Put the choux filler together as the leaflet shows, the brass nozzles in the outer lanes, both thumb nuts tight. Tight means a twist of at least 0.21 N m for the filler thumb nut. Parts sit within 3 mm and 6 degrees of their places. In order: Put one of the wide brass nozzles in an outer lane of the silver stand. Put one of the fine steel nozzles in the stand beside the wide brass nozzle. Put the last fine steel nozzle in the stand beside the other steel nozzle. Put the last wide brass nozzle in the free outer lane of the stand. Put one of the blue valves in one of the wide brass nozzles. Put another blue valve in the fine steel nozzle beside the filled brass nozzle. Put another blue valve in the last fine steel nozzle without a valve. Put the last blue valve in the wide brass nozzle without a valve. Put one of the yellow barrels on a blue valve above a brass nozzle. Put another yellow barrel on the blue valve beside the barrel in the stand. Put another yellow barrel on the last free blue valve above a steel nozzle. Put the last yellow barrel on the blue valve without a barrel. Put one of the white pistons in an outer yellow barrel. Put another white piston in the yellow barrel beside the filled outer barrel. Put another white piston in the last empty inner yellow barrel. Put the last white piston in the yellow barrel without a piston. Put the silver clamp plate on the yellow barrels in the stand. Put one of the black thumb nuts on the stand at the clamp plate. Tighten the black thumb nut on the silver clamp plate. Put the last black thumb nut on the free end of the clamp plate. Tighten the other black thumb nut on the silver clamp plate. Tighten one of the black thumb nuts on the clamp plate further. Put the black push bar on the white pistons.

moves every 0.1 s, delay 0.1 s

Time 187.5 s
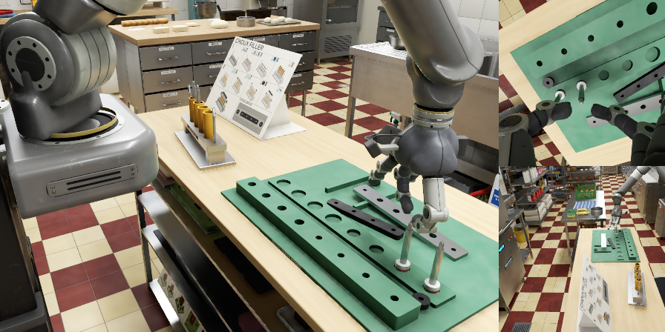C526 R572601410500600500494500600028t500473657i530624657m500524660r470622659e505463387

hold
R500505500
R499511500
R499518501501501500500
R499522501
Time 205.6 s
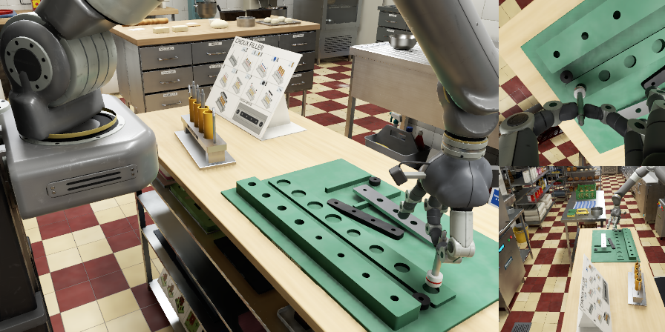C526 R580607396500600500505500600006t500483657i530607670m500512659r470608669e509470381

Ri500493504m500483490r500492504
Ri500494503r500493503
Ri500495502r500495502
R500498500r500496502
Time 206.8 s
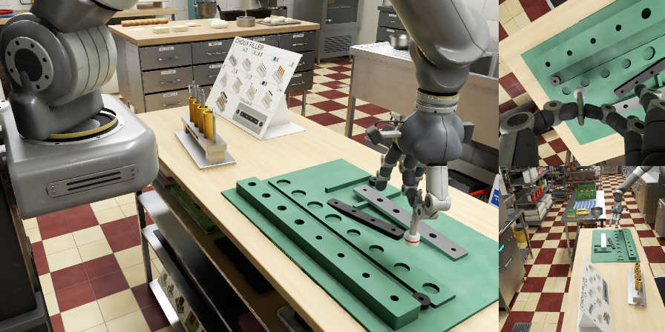C526 R570593409501600501495499600006t500483657i530595676m500512659r470594677e499458386

R465481546500488501500
R464482547501487501500
R464483548501487501500
R465484547500486501500
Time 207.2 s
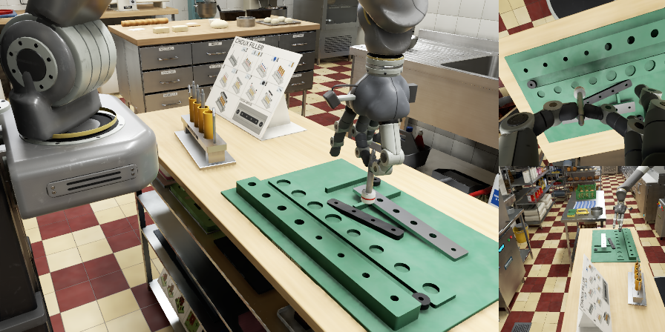C526 R554584430501600501476499597006t500483657i530595676m500512659r470594677e489449394

R464485548500485501500
R464486548501485501500
R464486547501485501500
R465486547501485501500
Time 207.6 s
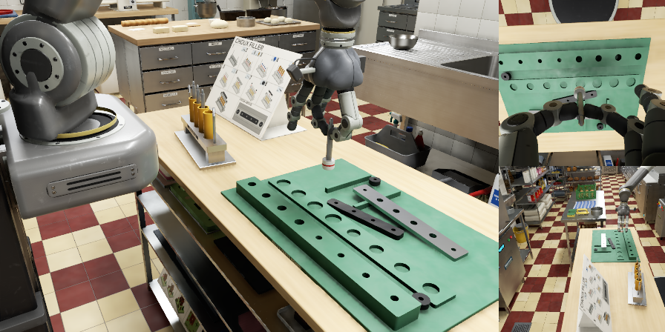C526 R538577451500600501455499589006t500483657i530595676m500512659r470594677e481444401

R464487549501484501500e493497511
R464488548501484501500e496499511
R465488548501485501500e498500514
R464488548501485501500e499501516
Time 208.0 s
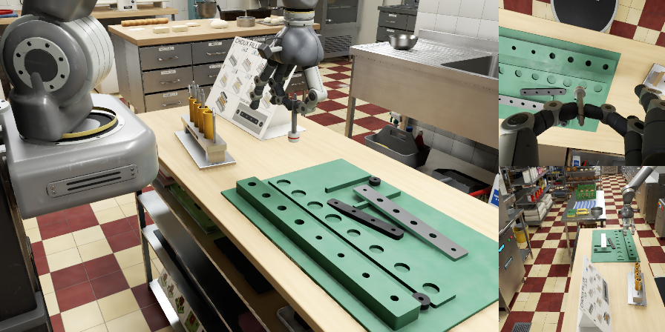C526 R522572473499600502434498575006t500483657i530595676m500512659r470594677e477442407

R464489548501485501500e502503517
R464490549501485501500
R464491548501485500500
R463492548501486500500
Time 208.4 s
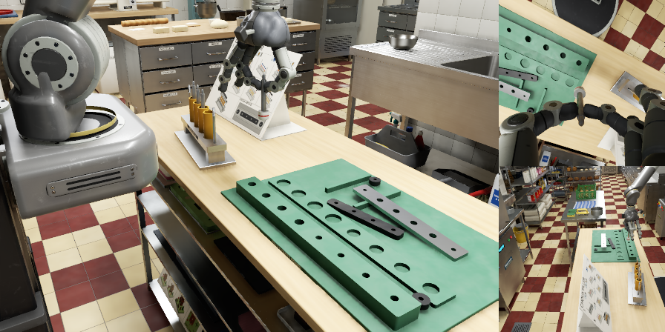C526 R505567495498600502419497558006t500483657i530595676m500512659r470594677e478444416

R462493549501486501500
R463495548501487501500
R463498548501488501500
R462501547501489500500
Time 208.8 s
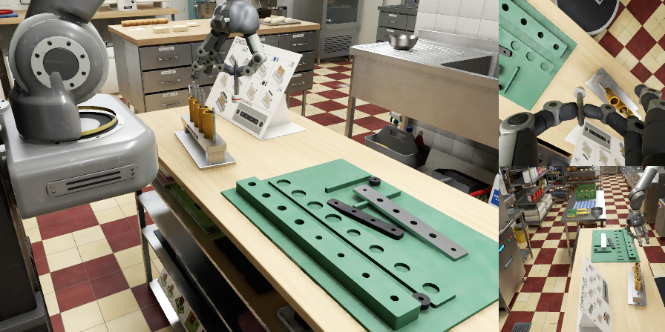C526 R489564516497600502408496539006t500483657i530595676m500512659r470594677e480448428

R465508543501490500500
R470514537501492500500
R480521525501494500500
R488525514501496500500
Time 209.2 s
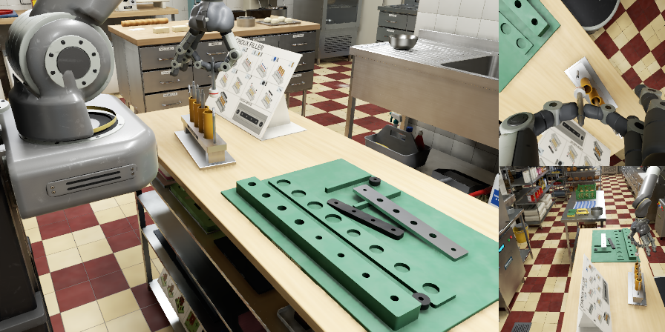C526 R473567536496600502403496524006t500483657i530595676m500512659r470594677e481457445

R495521505
R499515501
R500508499
hold
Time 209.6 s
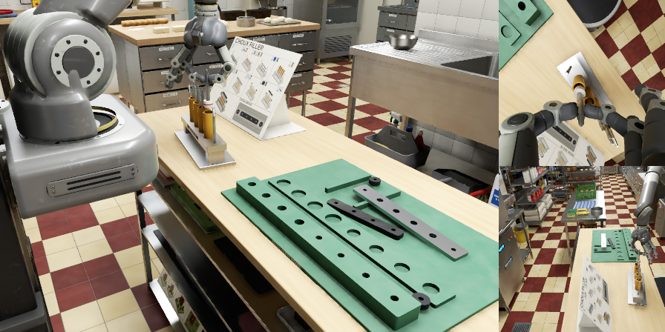C526 R470576540496600502402496521006t500483657i530595676m500512659r470594677e482462451

hold
hold
R501501500
R501503499
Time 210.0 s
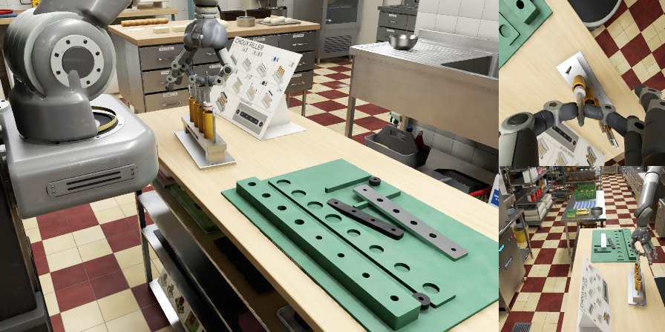C526 R470577540496600502402496521006t500483657i530595676m500512659r470594677e482462451

R500504499499500501500
R500504499
R500505500500500500500
R500505500
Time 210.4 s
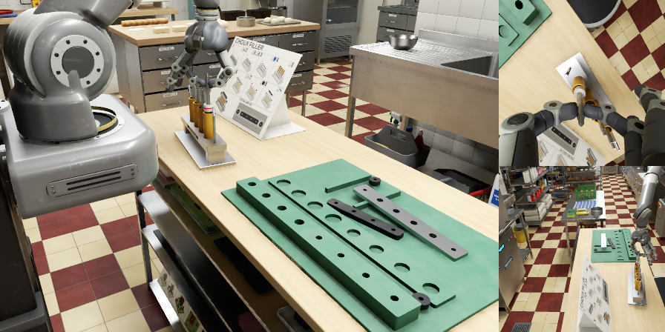C526 R470578539495600501402495521006t500483657i530595676m500512659r470594677e483463452

R500505500
R500505500m500482489
R500505499
R500505499
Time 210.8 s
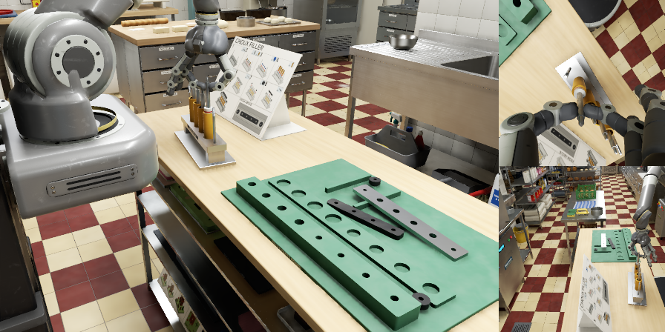C526 R470581540495600502402495521006t500483657i530595676m500512659r470594677e483464453

R500505500
R500505500e504504501
R500505500
R501504500
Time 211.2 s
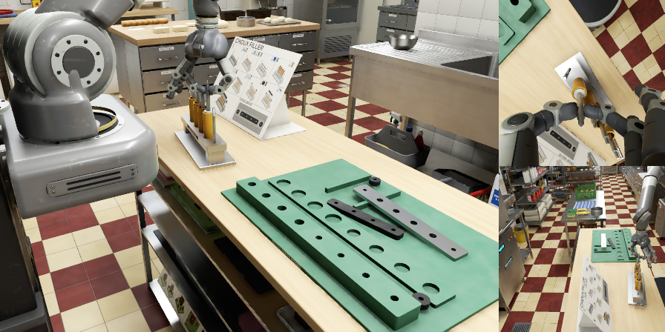C526 R470583539495600502402495521006t500483657i530595676m500511659r470594677e484465453

R500504500
R500505500
R500505500
R500505500
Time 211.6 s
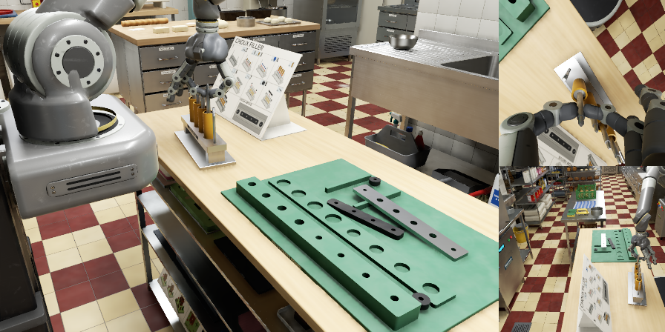C526 R470586539495600502402495521006t500483657i530595676m500511659r470594677e485466454

R500505499
R500505499
R500505500
R500505500
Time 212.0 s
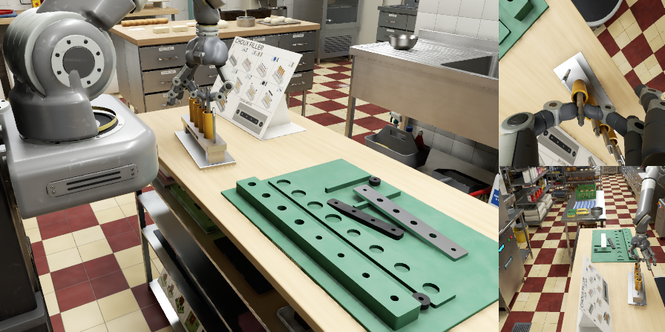C526 R470588539495600502402495521006t500483657i530595676m500511659r470594677e485467455

R500505500
R500505500
R500504500
R500504500
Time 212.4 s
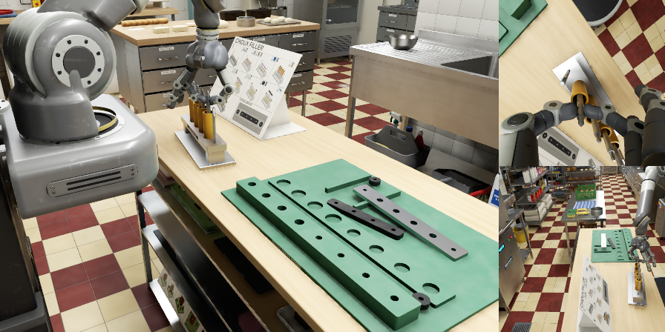C526 R470591539495600501402495521006t500483657i530595676m500511659r470594677e485468456

R500504500
hold
hold
hold
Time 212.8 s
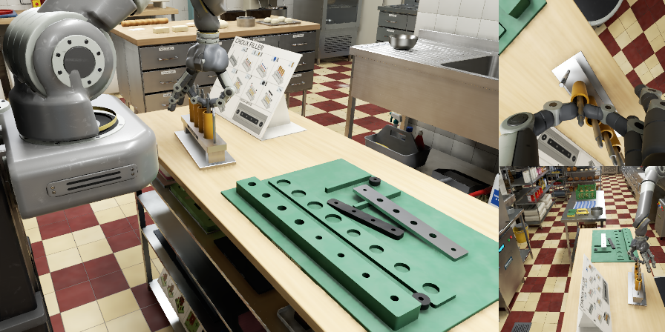C526 R470592540495600502402495521006t500483657i530595676m500511659r470594677e486469456

Rt500505498m500490495
R500500500500501500500t500499500m500499500
Rt500498500m500501500
R500498499500499500500t500497500m500502500
R500494499t500497499m500503499
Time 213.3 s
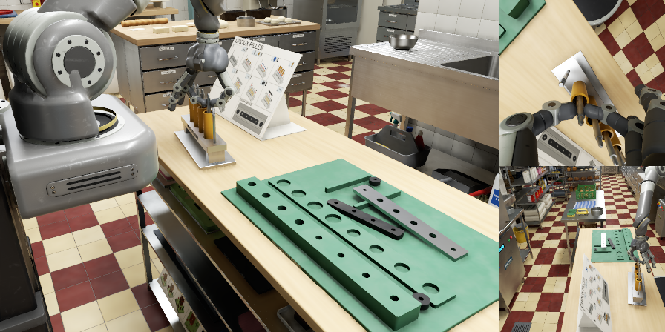C526 R470592540495600502403495522009t500481658i530595676m500513660r470594677e485469457

R500488500t500493500i500508496m500510500r500509496
R499480500t500485501i500517491m500518500r500519490
R500475500t500484502i500517491m500519501r500523486
R501479499t500488502i500516490r500519487
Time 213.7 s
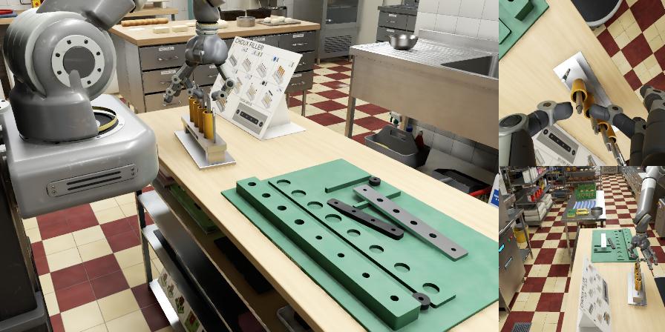C526 R469585540495600502402495521031t500472658i530606671m500525660r470607671e484467454

R502485498500501500500i500514489r500511491
R506488496500503500500i500511491r500507494
R512488491499505500500t500499499r500504496
R522490483499509500500i500504497
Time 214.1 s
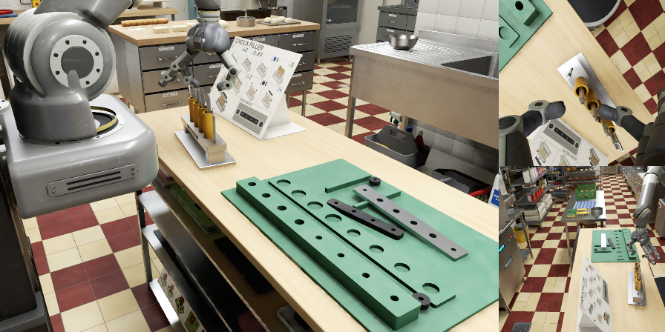C526 R472578538496600502403495524049t500463659i530622659m500535660r470622659e483463451

R532493476500513500500r500502498
R540497470499518500500
R545500466499522500500
R546504465499525501500
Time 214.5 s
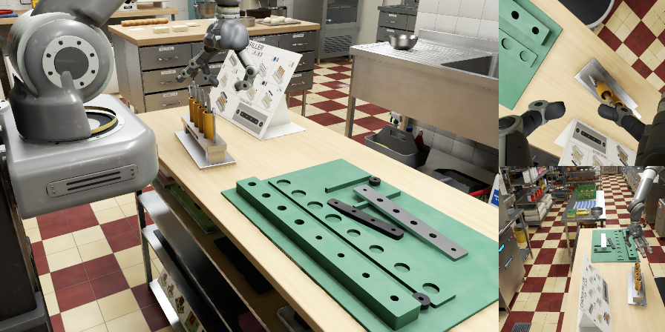C526 R487576527496600502411496546049t500463658i530625657m500535660r470624657e485457442

R545506465499526501500
R544507466499527500500e509497480
R543508468499527500500e509499483
R541510468499526501500
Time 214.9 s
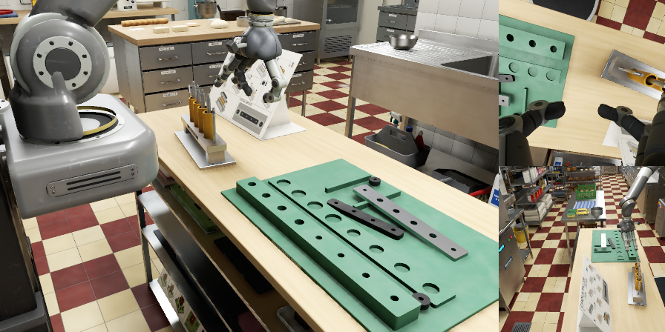C526 R507579511496600503438495578049t500463658i530625657m500535660r470624657e488454431

R540510470499526500500
R540510470499527500500
R540511470500527500500
R539512470500526501500
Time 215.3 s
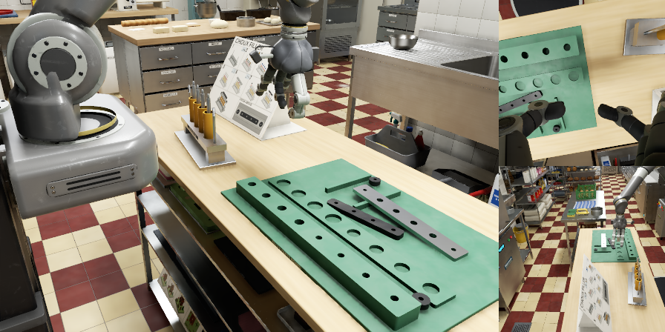C526 R525583498496600503475496597049t500463658i530625657m500535660r470624657e491455425

R539513470499526501500
R539514470499527500500
R539514470500527500500
R539515469500526500500
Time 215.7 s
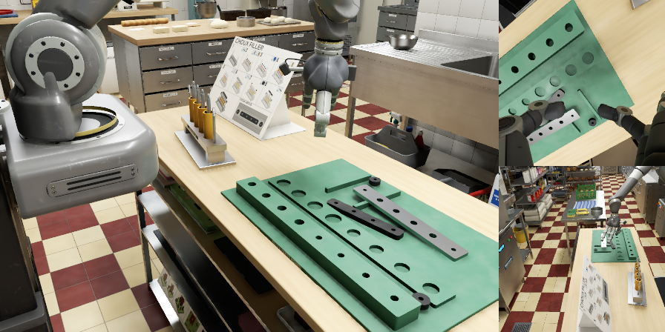C526 R543589484497600504517497598049t500463658i530625657m500535660r470624657e496458422

R541516468500526500500
R542519468500526500500
R543520467500526500500
R544522466500525500500
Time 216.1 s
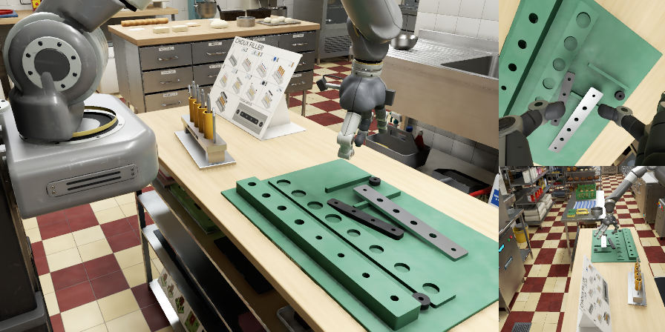C526 R561597470497600505555497583049t500463658i530625657m500535660r470624657e503463419

R543524467501523500500
R540526470501520500500
R535527473500516499500
R526527479500512499500
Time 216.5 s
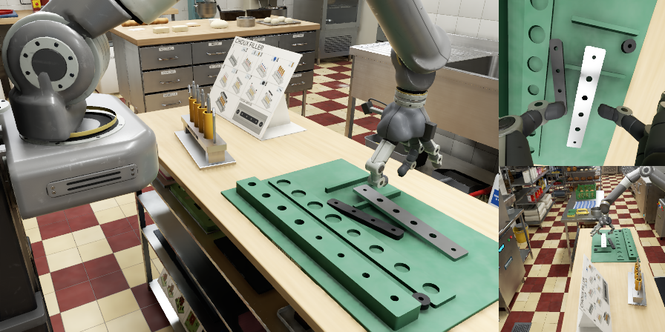C526 R580608456498600506580498560049t500463658i530625657m500535660r470624657e513474415

R517526487500508499500
R509520494e509516496
R502514499500501499500e506510497
R500507500e502503500
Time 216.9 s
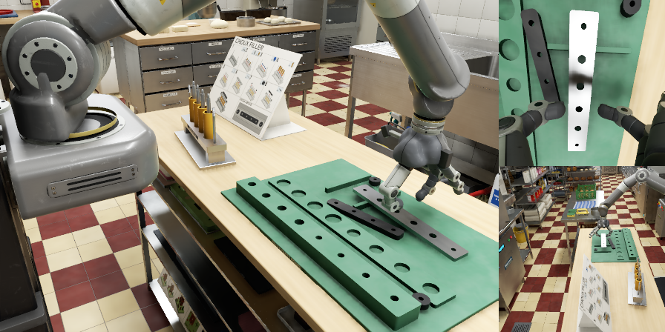C526 R587619451499600506586498551049t500463658i530625657m500535660r470624657e520484414

hold
hold
hold
R498502500
R497506499
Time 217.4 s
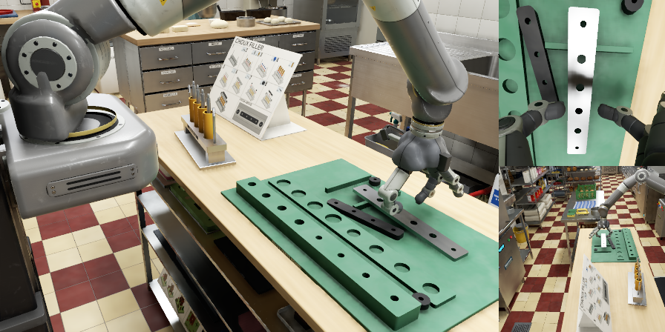C526 R586620451499600507586497551049t500463658i530625657m500535660r470624657e520485414

R498511499
R500514500
R500513500
R499509500
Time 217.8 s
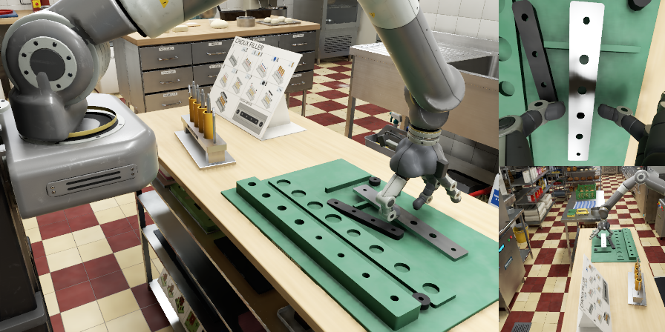C526 R586624450499600506586497551049t500463658i530625657m500535660r470624657e521488414

R500504500
R500501500
hold
hold
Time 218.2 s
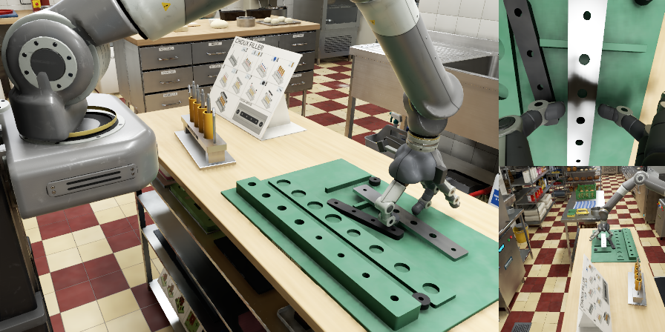C526 R586627450499600506586497551049t500463658i530625657m500535660r470624657e522489414

Rt500505500m500495500
hold
Rm500495500
Rt500505500m500495500
Rt500506500m500495500
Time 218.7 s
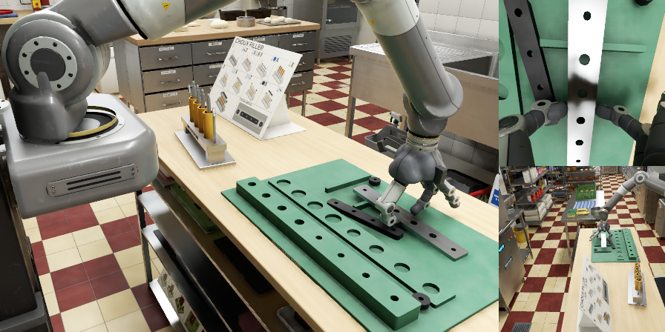C526 R586627450499600506586497551040t500467658i530625657m500530660r470624657e522489414

Rm500495500
Rt500502499m500496498
Rt500502498i500498502m500495497r500497503
Ri500497503r500496504
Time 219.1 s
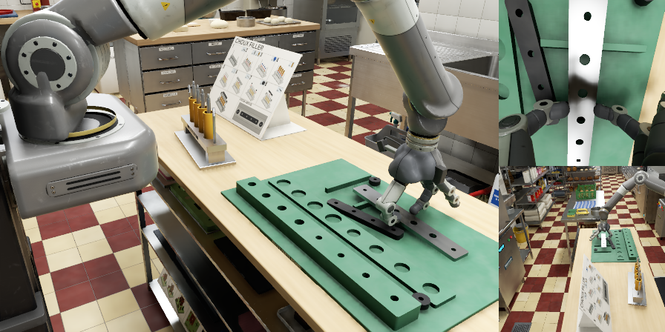C526 R586627450500600507586497551036t500469659i530625657m500528660r470624657e522489414

Ri500496503m500495498r500495505
Rt500504498i500496503m500494498r500494505
Rt500505498i500497503m500493498r500496503
Ri500494505m500492497r500498501
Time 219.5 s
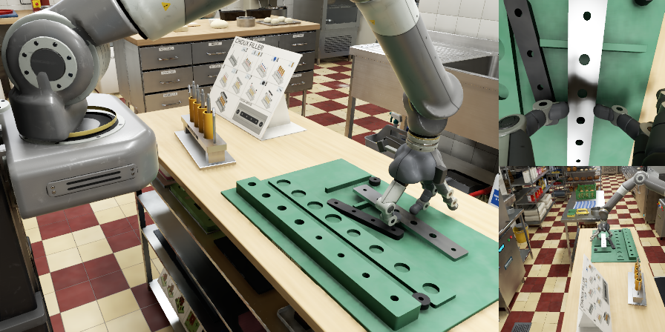C526 R586627450499600506586497551036t500469658i530620661m500528660r470618663e522489414

Rt500506498i500493505m500491497r500497502
R500499500i500496503m500490497r500495504
R500498500t500507497i500497502m500489496r500493505
R500498500i500496502m500488496
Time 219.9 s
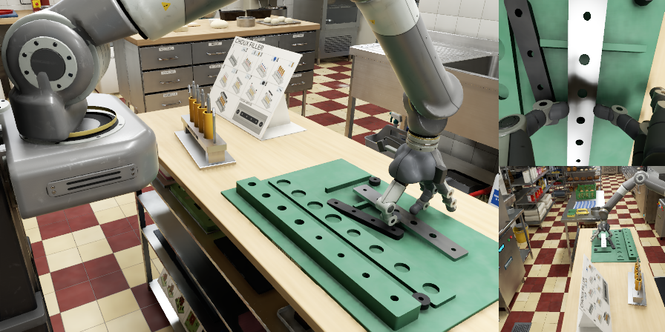C526 R586627450499600506586497551036t500469658i530614666m500528660r470614666e522489414

R500497500t500508497i500496503m500487495r500497502
Rt500509496i500495503r500497502
R500497500t500510496i500496503m500485493r500496502
R500497500
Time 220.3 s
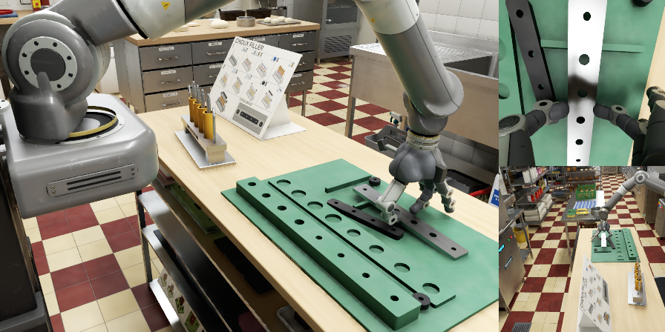C526 R586626450499600506586497551035t500469658i530609669m500527661r470609669e522489414

R500497500t500511496i500496502m500484493r500497502
R500497500t500511495m500483492r500497502
R500496500
R500495500t500512494i500497501m500481491r500496502
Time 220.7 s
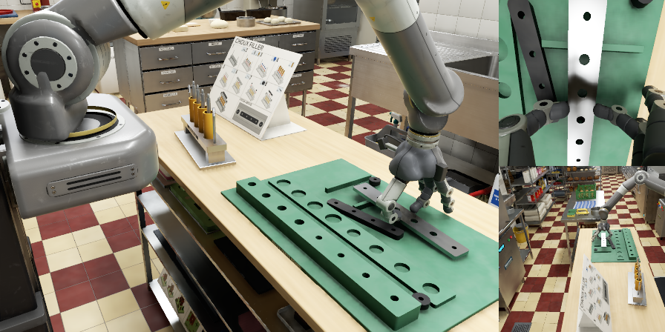C526 R586625450499600506586497551035t500469659i530604671m500528661r470605671e522488414

R499493500
R499491500t500513494i500496502m500480490r500496502
R500490500
R500491500t500514493i500497502m500478489r500496502
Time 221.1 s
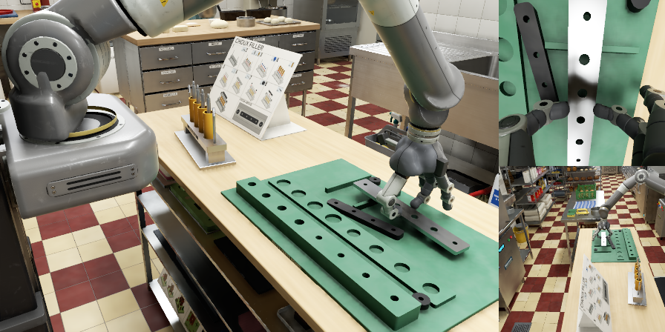C526 R586622450499600507586497551035t500469659i530601673m500528661r470601673e521486414

R500494500i500497502
Rt500515493i500496502m500477488r500496502
hold
hold
R499493500500499500500
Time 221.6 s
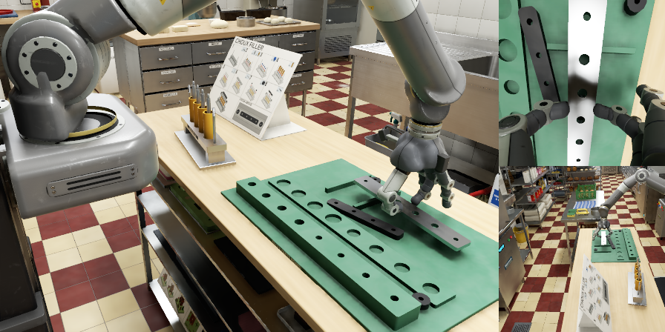C526 R586620450499600507586497551035t500469659i530597675m500528661r470597675e520485414

R497487502500497500500
R490480507500495500500i500498501r500498500
R482476512500492500500
R474472519500487499500
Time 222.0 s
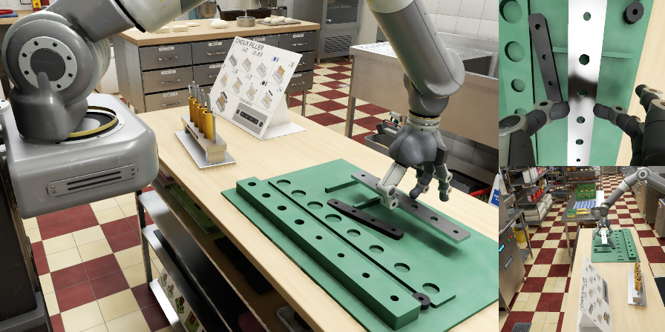C526 R584615452499600507584497554035t500469659i530596676m500528661r470595676e518481414

R465472525500483500500
R459473530499480500500
R457475532499477500500
R456477532499474500500
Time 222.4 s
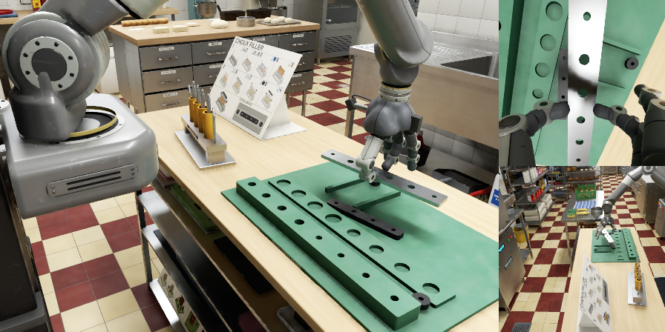C526 R569604462499600506568496574035t500469659i530595676m500528661r470594676e509469416

R456478532499473501500
R458480530499473501500
R460482530500473500500
R461483529500474500500
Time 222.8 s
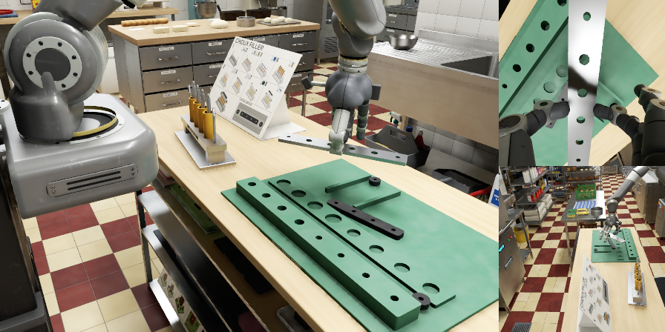C526 R550594476497600504532497595035t500469659i530595676m500528661r470594676e500460420

R462483528499473500500
R462484528499473500500
R463485527500474500500
R464486526500474500500e493496504
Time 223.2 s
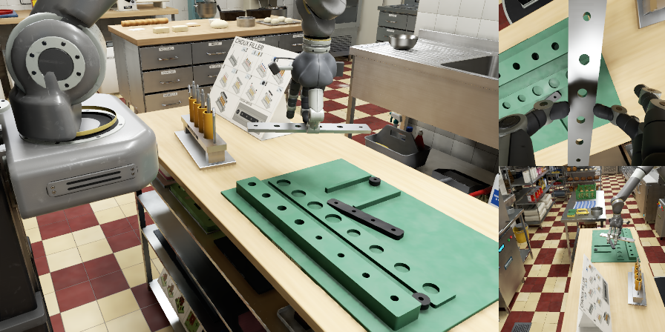C526 R532587489497600502490498599035t500469659i530595676m500528661r470594676e493455423

R463486526500473500500e494498505
R464486527500473500500e492497508
R463486527500474500500
R464487527500474500500
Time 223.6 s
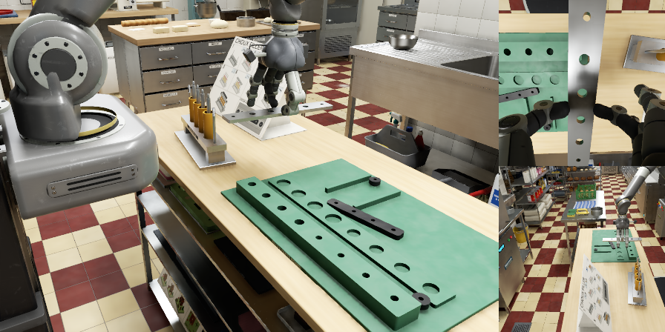C526 R516581501497600501450498586035t500469659i530595676m500528661r470594676e489453426

R464488527500474500500
R463488527501474500500
R461488528501473500500
R461489528500473500500
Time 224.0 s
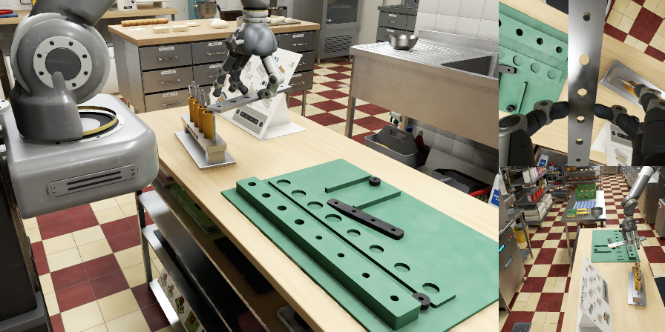C526 R499575513497600500419498559035t500469659i530595676m500528661r470594676e486453431

R460490529500474500500
R459490530501474500500
R458490531501474500500
R456492532501474500500
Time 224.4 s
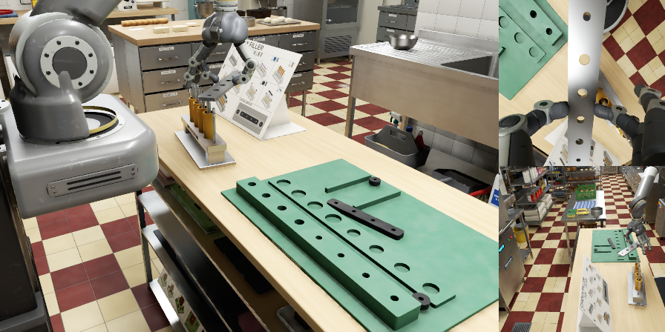C526 R481571526498600499402498520035t500469659i530595676m500528661r470594676e483455439

R454496533501474500500
R455500533501476500500
R457503531501479500500
R465508525501484500500
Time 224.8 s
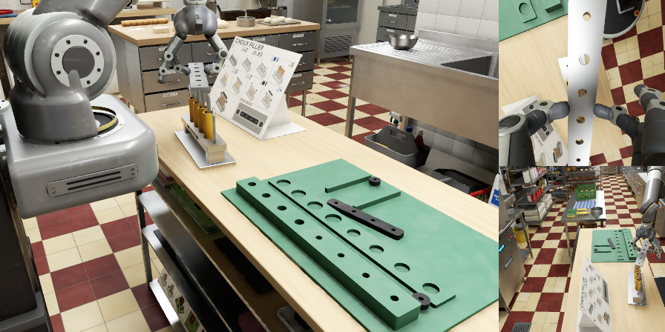C526 R461569541498600499402498480035t500469659i530595676m500528661r470594676e480461452

R474513519501489500500
R485514511501494500500
R494511505501497500500
R499505501
